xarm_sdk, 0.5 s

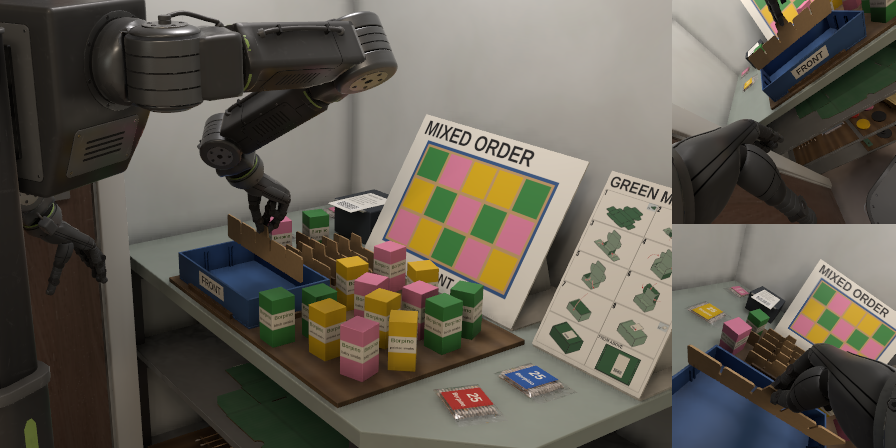R 467 -72 130, 7 16 -98, 89 -46 -2, 0, tips 13 33 105, 20 42 106, 6 43 106, -8 36 47, -18 35 43. L 240 156 53, -8 0 -100, -98 21 8, 81, tips 13 10 103, 18 -89 104, 3 -90 105, -11 -90 102, -24 -88 86. Base. Camera -823 -977 678, 81 48 -33, 51 -86 0
right.set_servo_cartesian([467.0, -71.7, 129.8, -179.1, -10.2, 62.3])
right.set_gripper_position(0)
right.move_thumb(12.8, 32.6, 105.3)
right.move_index(20.1, 42.3, 105.5)
right.move_middle(6.0, 43.4, 105.7)
right.move_ring(-8.1, 36.3, 46.8)
right.move_little(-18.5, 35.5, 42.9)
left.set_servo_cartesian([240.1, 156.1, 53.4, 175.5, -0.8, -101.9])
left.set_gripper_position(850)
left.move_thumb(12.7, 10.3, 103.3)
left.move_index(17.7, -89.1, 104.2)
left.move_middle(3.3, -89.5, 105.2)
left.move_ring(-10.5, -90.1, 102.1)
left.move_little(-23.6, -87.9, 85.7)
base.move(0.0, 0.0, 0.0)

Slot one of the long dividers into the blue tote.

right.set_servo_cartesian([467.2, -72.7, 121.9, -178.7, -9.9, 62.2])
right.move_thumb(14.6, 48.6, 99.8)
right.move_index(19.2, 39.3, 103.5)
right.move_middle(4.5, 36.0, 102.3)
right.move_ring(-8.2, 36.4, 46.6)
right.move_little(-18.2, 35.5, 43.0)
left.set_servo_cartesian([239.9, 156.3, 53.4, 175.6, -0.8, -101.9])
base.move(-0.1, 0.0, 0.0)
